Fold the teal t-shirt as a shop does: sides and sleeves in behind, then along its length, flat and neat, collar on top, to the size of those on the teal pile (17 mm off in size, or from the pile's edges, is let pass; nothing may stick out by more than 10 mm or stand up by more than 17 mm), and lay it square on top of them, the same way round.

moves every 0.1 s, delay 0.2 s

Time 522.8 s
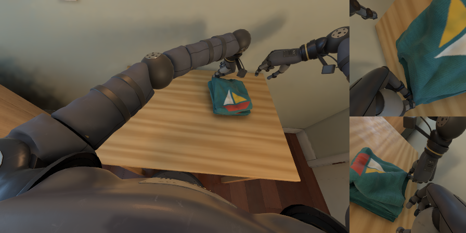C560 R596603364495599516404491526025t515519624i515575625m507543574r490540566l478539559e617558275 L547616377447582522417455468000t514460625i517448626m506455563r490457556l478459551e485559321

L499500500500500502500
R499500500 Li509541473
hold
hold
L500500500
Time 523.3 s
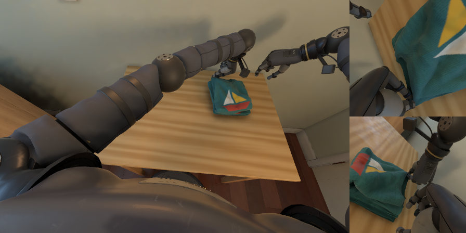C560 R596603364495599516404491526025t515519624i515575625m507543574r490540566l478539559e617558275 L547616377442579521420449468000t514460625i517448626m506455563r490457556l478459551e491558317

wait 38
L500501500
L500502500501500499500
L499503499501500497500
L499504500501500497500
L499505500501500497500e490501507
L500504499502500496500e488503508
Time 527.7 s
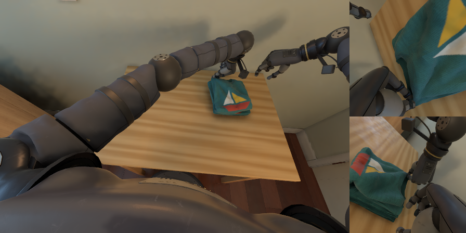C560 R596603364495599516404491526025t515519624i515575625m507543574r490540566l478539559e617558275 L547617376444580522419452468000t514460625i517448626m506455563r490457556l478459551e488559318

L500504500502500496500e487505507
L501505500501500496500
L500505500501500496500
L501504499502500495500
L501504499502500496500
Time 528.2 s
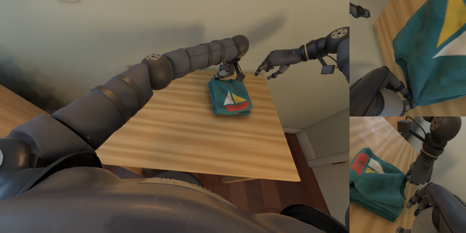C560 R596603364495599516404491526025t515519624i515575625m507543574r490540566l478539559e617558275 L548619377449583524416458466000t514460625i517448626m506455563r490457556l478459551e483561322

L502504500501500496500
L503503501501500496500
L503503500501500497500
L502503500501500498500
L501502500501500498500
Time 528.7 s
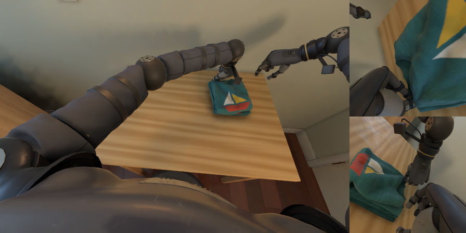C560 R596603364495599516404491526025t515519624i515575625m507543574r490540566l478539559e617558275 L549622377456586526413466465000t514460625i517448626m506455563r490457556l478459551e478564323

hold
L500500500
hold
hold
L499500501501500494500t507458475i509541473
L498500501501499489500t505471485i506528485m500500502r500501502l500501501e475503510
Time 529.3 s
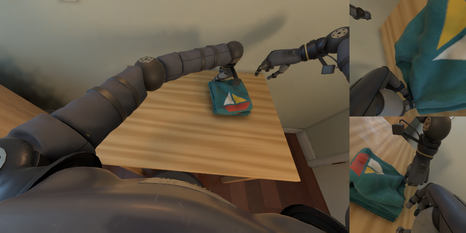C560 R596603364495599516404491526025t515519624i515575625m507543574r490540566l478539559e617558275 L550622377458586527412468465000t514460625i517448626m506455563r490457556l478459551e477565324

L496501501501499487500t502498497i501500498m500501507r500503504l501502506
L497501501501499487500t501518500i498477501m500500508r500501506l501502505
L497501501501499487500t501521500i499476500m500500506r500501504
L498500501501499486500t500520500i498480499m500500505l500500502
L497500501501500486500t500508500i500494499r500500502
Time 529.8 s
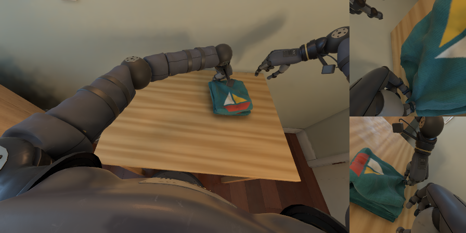C560 R596603364495599516404491526025t515519624i515575625m507543574r490540566l478539559e618558275 L550623377475592529408486463008t515469624i516436626m506456570r490459561l479461556e466567327

L497499500501500487500t500501500r500500502l500500502
L497497500501500487500i500501500r500500502
L498496500501500487500r500500502l501500502
L498495501501501487500
L499493501501501487500
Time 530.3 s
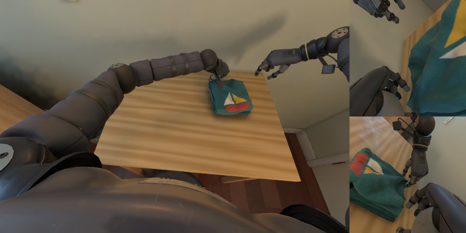C560 R596603364495599516404491526025t515519624i515575625m507543574r490540566l478539559e617558275 L549622378498595531408510463025t515481624i515425625m506456574r490459564l478461558e453573328

L499490500501501486500r500501501e482507498
L499488498501501487500
L498488498500501492500
L498490497498501497500
L497489496498501499500
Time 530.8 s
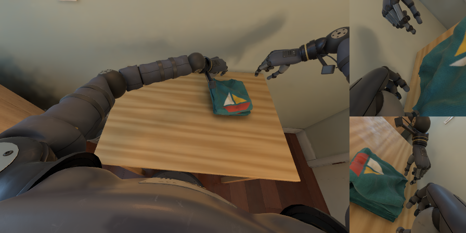C560 R596603364495599516404491526025t515519624i515575625m507543574r490540566l478539559e617558275 L549617377521592532412532465025t515481625i515425625m506456574r490460566l479461560e443578327

L496488495498500499500
L494486493497500500500
L493486492496501501500
L492486492496501502500
L492486491496501503500
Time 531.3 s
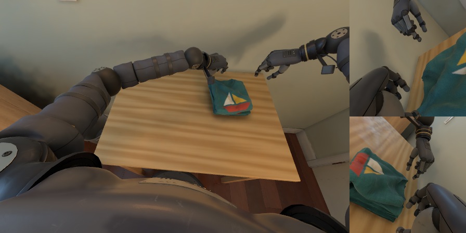C560 R596603364495599516404491526025t515519624i515575625m507543574r490540566l478539559e617558275 L547611374523593528412532464025t515481624i515425625m506456574r490460566l479461560e439577328

L491487489496501504500
L489487488495501504500
L488489488495500504500
L489490489496500504500
L489493489496501503500
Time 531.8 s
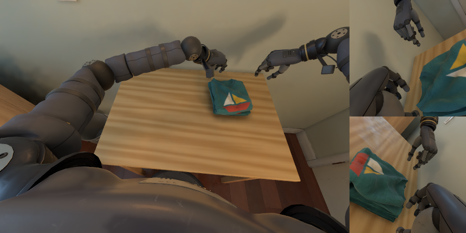C560 R596603364495599516404491526025t515519624i515575625m507543574r490540566l478539559e617558275 L542604369518596520410524463025t515481624i515425625m506456574r490460566l479461560e435572329

L490494489496501503500
L491495491497500503500
L492496493498500502500
hold
L499500498
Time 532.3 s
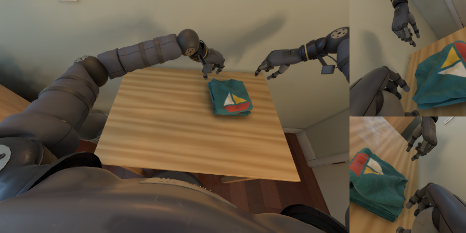C560 R596603364495599516404491526025t515519624i515575625m507543574r490540566l478539559e617558275 L536601363513598514409517462025t515481624i515425625m506456574r490460566l479461560e431568330

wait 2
L500500500
Rt515505501i501508500m499502504r500500501
Rt541527493i500532496m498511532r499500517l501499506
Rt551548477i506555483m496554551r496527549l497508531
Rt534562461i509551476m498598527r493579545l486542544
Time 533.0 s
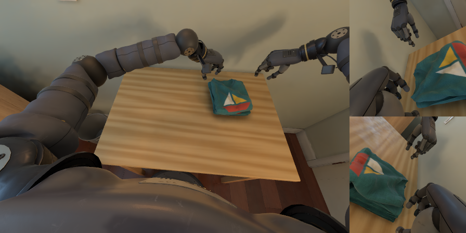C560 R596603364495599516404491526025t519520625i515577625m506544575r490540566l478539559e617558275 L536600362512598513409516463025t515481624i515425625m506456574r490460566l479461560e430568330

Rt496562456i508528483m500594491r494597512l479575522
Rt485539471i506511491r496572482l483568496
Rt487515489i504507493r499530481l493538483
Rt494503499i502506494m500505495r500510491l502510492
R500500500500501500500m500502498r500504496l502506494
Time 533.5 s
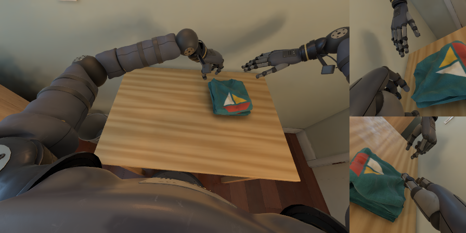C560 R596603364495599516404491526027t561601575i524637603m504649607r483635607l459608598e617558275 L536600362512598513409516463025t515481624i515425625m506456574r490460566l479461560e430568330

R499500498500503501500
R498501495500505502500
R498502493501507502500
R497502493501509503500
R496503492501510503500
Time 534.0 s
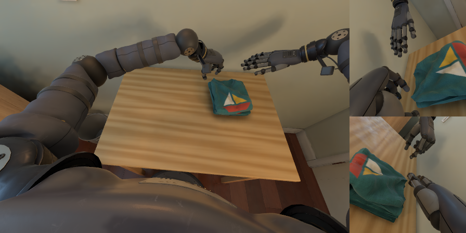C560 R595603363495599516405490530030t555604574i526643597m504654602r482645598l460622586e619558273 L536600362512598513409516463025t515481624i515425625m506456574r490460566l479461560e430568330

R495503491501511503500
R495504490501512504500
R494504490501512505500
R494505489501513504500
R493505488502514504500
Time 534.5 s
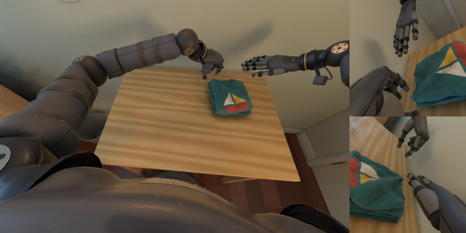C560 R593605358493598519413484547030t555604574i526643597m504654602r482645598l460622586e625560262 L536600362512598513409516463025t515481624i515425625m506456574r490460566l479461560e430568330

R491506487502515505500
R491507486502515505500
R490508485501515505500
R490508485501516505500
R490508485502516505500
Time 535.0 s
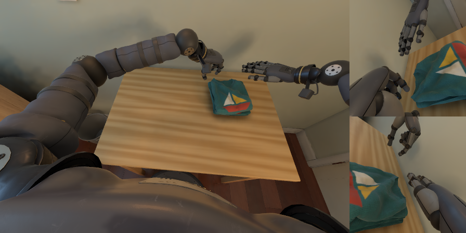C560 R589608352490596524430476568030t555604574i526643597m504654602r482645598l460622586e630561249 L536600362512598513409516463025t515481624i515425625m506456574r490460566l479461560e430568330

R489508485503516504500
R488509485503515503500
R487509485503514503500
R487509486504513503500
R487509486504514503500
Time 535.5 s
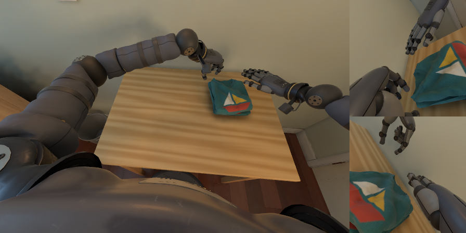C560 R583612344491595531455468583030t555604574i526643597m504654602r482645598l460622586e632559239 L536600362512598513409516463025t515481624i515425625m506456574r490460566l479461560e430568330

R487509486504514503500
R487509487504514502500
R488509487503513502500
R488509488503512502500
R489509489503511502500
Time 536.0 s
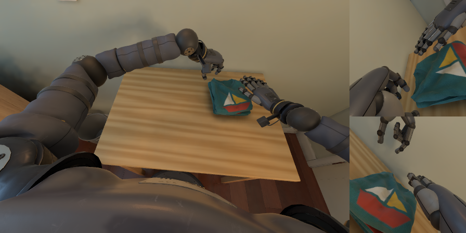C560 R576617337495592539478460589030t555604574i526643597m504654602r482645598l460622586e631568232 L536600362512598513409516463025t515481624i515425625m506456574r490460566l479461560e430568330

R490508490503510502500
R490507491502508501500
R491506492501507501500
R495506495501505501500
R498506497
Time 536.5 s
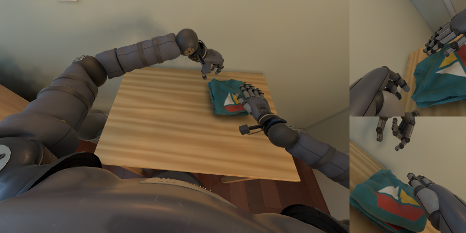C560 R571622331500590545497455589030t555604574i526643597m504654602r482645598l460622586e628577230 L536600362512598513409516463025t515481624i515425625m506456574r490460566l479461560e430568330

R500507499
R500508499
R500509499
R500510499
R500512499
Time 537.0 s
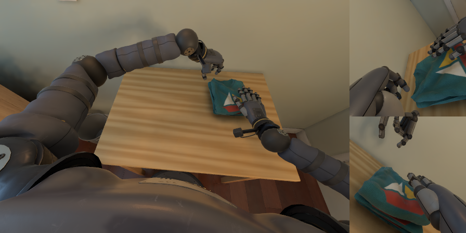C560 R569625330501589545502455589030t555604574i526643597m504654602r482645598l460622586e626581230 L536600362512598513409516463025t515481624i515425625m506456574r490460566l479461560e430568330

R500512499
R500512499
R501512499
R500512499
R500511499
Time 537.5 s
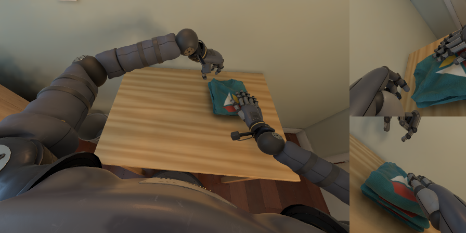C560 R570631329501589545502455589030t555604574i526643597m504654602r482645598l460622586e625584229 L536600362512598513409516463025t515481624i515425625m506456574r490460566l479461560e430568330

R500510499
R500509500
R500508500
R501507499
R500505499
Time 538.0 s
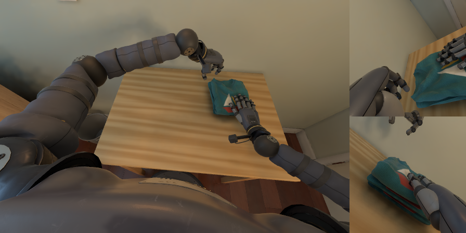C560 R570637329501589545502455589030t555604574i526643597m504654602r482645597l460622586e623587228 L536600362512598513409516463025t515481624i515425625m506456574r490460566l479461560e430568330

R500502500
hold
Ri501500500
hold
Rm501499501
hold
Rr500499501
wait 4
Rm500499500
Rr499500500
hold
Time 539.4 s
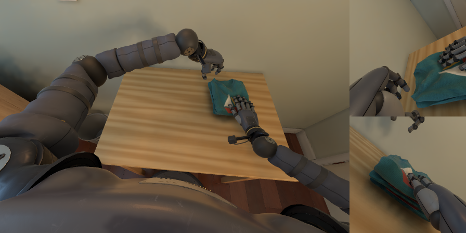C560 R570639329501589546502454589030t555604574i527644597m505653602r483645598l460622585e623587227 L536600362512598513409516463025t515481624i515425625m506456574r490460566l479461560e430568330

hold
R500501500m499500501
R500502500
R500503500
R501503500
R501503500r501500500
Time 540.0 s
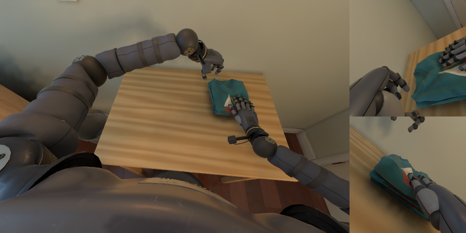C560 R570639329501589546502454589030t555604574i527644597m504653602r482645598l460622585e623588227 L536600362512598513409516463025t515481624i515425625m506456574r490460566l479461560e430568330

R500504500i499500500
Rm500500501
R500503500
Ri500499501
hold
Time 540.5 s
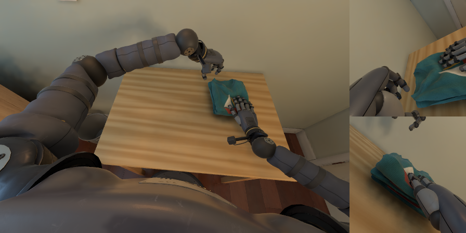C560 R570641329501589546502454589030t555604574i526644596m504654601r483645597l460623585e622588227 L536600362512598513409516463025t515481624i515425625m506456574r490460566l479461560e430568330

Rm501499501
Rr499499500
hold
Rm500499499
Ri501499501m500500499
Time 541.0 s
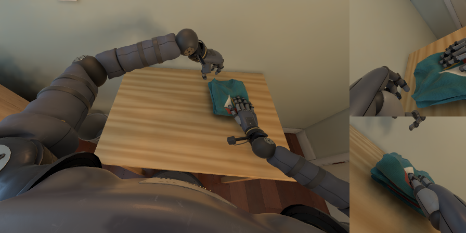C560 R570641329501589546502454589029t555604574i526644597m505653603r483645597l460623585e622588227 L536600362512598513409516463025t515481624i515425625m506456574r490460566l479461560e430568330

Rm500499498r500499501
Rt500500501r500499502
Rm500501496
Rt500500501m500500498r500500501
Rt501499500m500499501
Rt499500500i499499501m500499501
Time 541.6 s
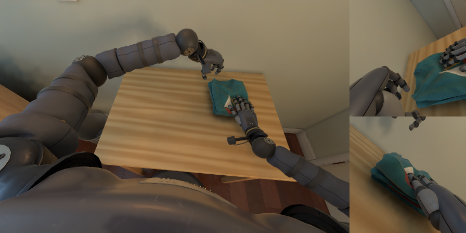C560 R570641329501589546502454589029t556604575i527643597m505653600r482644598l460623585e622588227 L536600362512598513409516463025t515481624i515425625m506456574r490460566l479461560e430568330

Rt497501500
Rt495502500m500499502
Rt499501500
Rt503499500m499498503
Rm499498504
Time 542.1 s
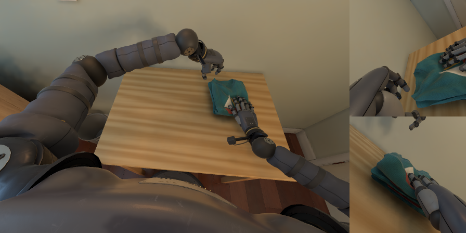C560 R570641329501589546502454589029t554605575i527643597m505653600r482645597l460623585e622588227 L536600362512598513409516463025t515481624i515425625m506456574r490460566l479461560e430568330

Rt502499500
Rt503499500i500500501m500500502r501500500
Rt501499500m500500501
Rm500500501
Rt501499500
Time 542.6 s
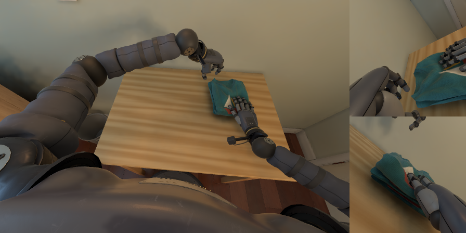C560 R570641329501589546502454589030t557604574i527644596m504653602r482645597l460623585e622588227 L536600362512598513409516463025t515481624i515425625m506456574r490460566l479461560e430568330

Rt499501500m500499500
Rt498501500r500499501
Ri500499500
Rm500500499
Rt499500500i500500499m501500498r499500500
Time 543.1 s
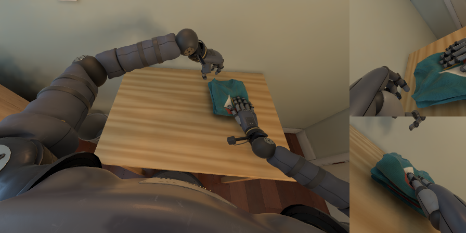C560 R570641329501589546502454589029t557604574i527644597m504652604r483645597l460623585e622588227 L536600362512598513409516463025t515481624i515425625m506456574r490460566l479461560e430568330

Rm501500498
Rm500501497
R500501499m500501496
R500498499t500500501m500502494
R500494500m500504491
